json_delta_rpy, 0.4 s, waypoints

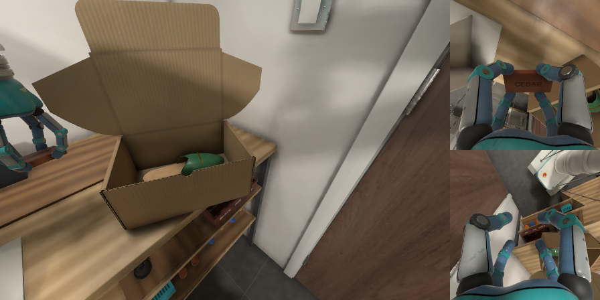R 348 -156 1125, 0 0 -100, 0 100 0, 52, tips 0 -33 123, 33 0 123, 0 33 123, -33 0 123. L 230 441 972, -12 -3 -99, 65 75 -10, 48, tips 0 30 123, 30 0 123, 0 -31 123, -30 0 122. Base. Head 24 36. Camera 156 36 1153, 74 33 -59, 41 -91 0

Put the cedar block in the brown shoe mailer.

{"right": {"position": {"x": 0.2, "y": 0.0, "z": -0.1}, "thumb": {"thumb_x": 0.0, "thumb_y": -0.1, "thumb_z": 0.1}, "index": {"index_x": 0.3, "index_y": 0.0, "index_z": 0.1}, "middle": {"middle_x": 0.0, "middle_y": 0.3, "middle_z": 0.1}, "ring": {"ring_x": -0.3, "ring_y": 0.0, "ring_z": 0.1}}, "left": {"position": {"x": 87.5, "y": -135.5, "z": 19.5}, "rotation": {"roll": -2.0, "pitch": -3.3, "yaw": -26.6}, "grip": 0.26, "thumb": {"thumb_x": 0.0, "thumb_y": -8.8, "thumb_z": -2.7}, "index": {"index_x": -13.5, "index_y": 0.0, "index_z": -4.6}, "middle": {"middle_x": 0.0, "middle_y": 13.3, "middle_z": -4.6}, "ring": {"ring_x": 13.1, "ring_y": 0.0, "ring_z": -4.3}}, "base": {"forward": 0.1, "left": 0.0, "turn_left": 0.0}}
